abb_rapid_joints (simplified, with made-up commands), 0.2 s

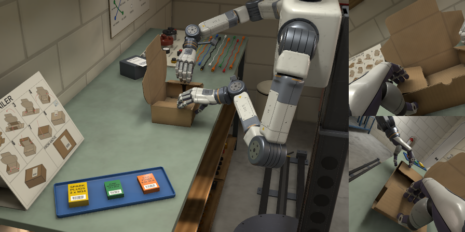R joints 66 58 -88 86 -44 57 90, 498 -216 930, -1 28 -96, -3 96 28, 38, tips 17 20 124, 22 74 125, 4 71 125, -12 73 121, -28 75 109. L joints 6 22 -61 122 -45 -71 82, 438 19 915, 54 -19 -82, -84 -17 -51, 59, tips 15 -10 124, 21 -84 125, 4 -84 125, -13 -87 122, -28 -87 109. Torso joints 774. Base. Camera 100 1541 1704, 22 -85 -47, -97 -26 1
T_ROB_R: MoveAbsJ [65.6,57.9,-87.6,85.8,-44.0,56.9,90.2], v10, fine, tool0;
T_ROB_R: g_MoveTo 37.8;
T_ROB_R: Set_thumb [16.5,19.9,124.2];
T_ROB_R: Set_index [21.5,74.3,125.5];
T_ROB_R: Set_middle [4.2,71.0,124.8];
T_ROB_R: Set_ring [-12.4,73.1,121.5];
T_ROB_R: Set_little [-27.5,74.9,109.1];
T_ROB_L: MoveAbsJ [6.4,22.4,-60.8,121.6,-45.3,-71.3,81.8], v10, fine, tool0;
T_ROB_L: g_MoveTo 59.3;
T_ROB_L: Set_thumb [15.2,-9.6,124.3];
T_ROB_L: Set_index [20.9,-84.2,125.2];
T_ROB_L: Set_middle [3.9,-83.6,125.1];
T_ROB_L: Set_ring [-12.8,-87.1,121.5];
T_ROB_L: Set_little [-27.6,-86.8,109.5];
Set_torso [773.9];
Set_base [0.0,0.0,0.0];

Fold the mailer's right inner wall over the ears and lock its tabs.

T_ROB_R: MoveAbsJ [64.7,56.7,-87.9,84.5,-44.1,56.5,89.2], v40, fine, tool0;
T_ROB_R: g_MoveTo 26.2;
T_ROB_R: Set_thumb [15.1,27.0,123.4];
T_ROB_R: Set_index [21.1,69.3,125.0];
T_ROB_R: Set_middle [4.2,71.0,125.2];
T_ROB_R: Set_ring [-12.3,73.0,121.4];
T_ROB_L: MoveAbsJ [6.6,22.4,-60.2,120.8,-42.9,-71.1,82.1], v40, fine, tool0;
T_ROB_L: g_MoveTo 56.5;
T_ROB_L: Set_thumb [15.7,-10.4,124.3];
T_ROB_L: Set_index [20.8,-84.4,125.1];
T_ROB_L: Set_middle [3.7,-78.5,124.3];
T_ROB_L: Set_ring [-12.4,-71.0,120.5];
Set_torso [772.4];
